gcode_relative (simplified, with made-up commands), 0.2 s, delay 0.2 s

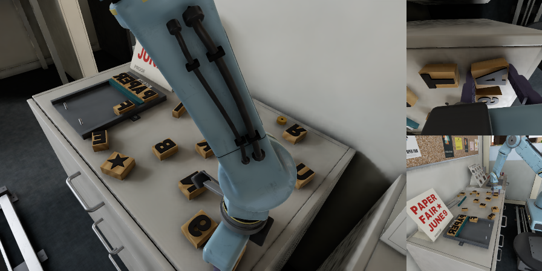R 488 -176 15, 0 0 -100, -98 -20 0, 50. Base. Camera 305 -266 434, 53 52 -67, 71 -70 2

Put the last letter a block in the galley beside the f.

G91 G1 X0.0 Y0.0 Z11.0 A0.0 B0.0 C0.0 S39.7
